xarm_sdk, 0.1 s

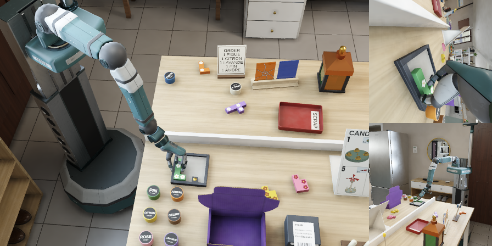R 663 -40 837, 30 -44 -85, 85 53 3, 17, tips 15 24 124, 15 67 126, 7 45 63. Base. Camera 1264 -678 2373, -38 45 -81, 81 58 -6
arm.set_servo_cartesian([662.8, -40.2, 837.4, 177.7, 32.2, 120.5])
arm.set_gripper_position(152)
arm.move_thumb(15.0, 23.7, 123.9)
arm.move_index(14.9, 66.8, 125.6)
arm.move_middle(6.6, 44.9, 63.1)
base.move(0.0, 0.0, 0.0)

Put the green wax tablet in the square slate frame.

arm.set_servo_cartesian([662.9, -40.2, 843.7, 177.7, 32.3, 120.4])
arm.set_gripper_position(247)
arm.move_thumb(15.0, 17.7, 123.9)
arm.move_index(15.2, 76.3, 124.7)
arm.move_middle(6.6, 45.0, 68.8)
